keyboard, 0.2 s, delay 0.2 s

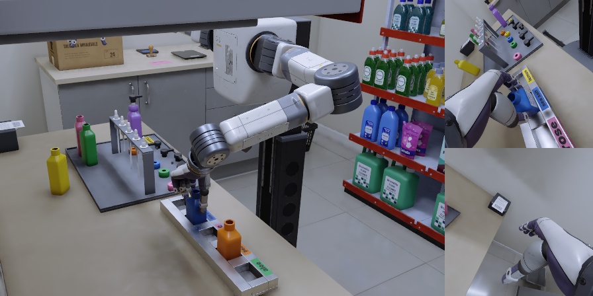R -499 316 1735, 0 100 0, -90 0 -43, 96, tips 15 -12 123, 21 106 124, 4 106 125, -13 107 122, -28 104 102. L -57 566 986, 1 100 0, 49 -1 -87, 47, tips 16 -15 124, 24 -77 126, 6 -77 125, -10 -43 55, -22 -42 51. Base. Camera 640, 1 39 92, 100 -1 0

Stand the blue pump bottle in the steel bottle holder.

L> r14 z10 thumb 0 5 0 index 0 -5 0 middle 0 -5 0
